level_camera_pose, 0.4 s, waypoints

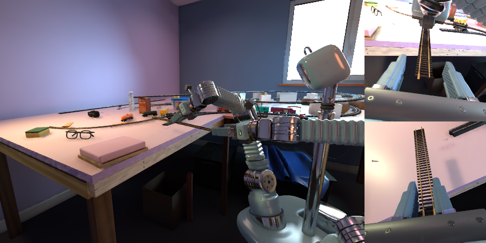R -26 170 854, -56 57 60, 73 0 68, 28. L 145 176 670, -66 18 73, 74 0 67, 66. Camera 1162, 0 21 98, 100 1 0
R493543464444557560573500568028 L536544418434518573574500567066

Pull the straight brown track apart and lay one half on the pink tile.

R493543463444557560573500568000 L537544416434518573574500567010
